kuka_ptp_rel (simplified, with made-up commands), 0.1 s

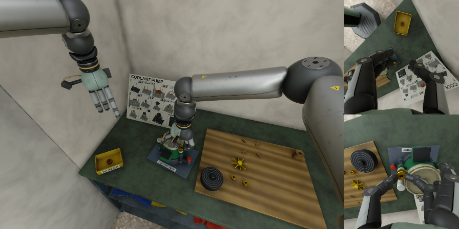R joints 97 16 -110 95 -71 5 106, 514 -48 1031, 0 1 -100, 46 89 1, 13, tips 0 -16 144, 23 84 142, 0 15 145, -23 83 142. L joints 126 31 -126 87 -76 31 -11, 588 251 1225, 0 0 -100, 87 49 0, 35, tips 0 27 145, 23 -26 146, 0 -26 146, -23 -103 129. Torso joints 883. Base. Head -1 45. Camera 137 -1 1612, 70 -1 -71, -2 -100 0

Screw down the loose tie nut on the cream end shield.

R: PTP_REL {A1 -1.08, A2 0.16, A3 0.64, A4 -0.48, A5 -0.43, A6 -0.81, A7 10.89}
R: GRIP(0.3)
L: PTP_REL {A1 -0.46, A2 0.12, A3 0.00, A4 0.23, A5 0.41, A6 -0.46, A7 0.31}
SET_torso({t1 4.9})
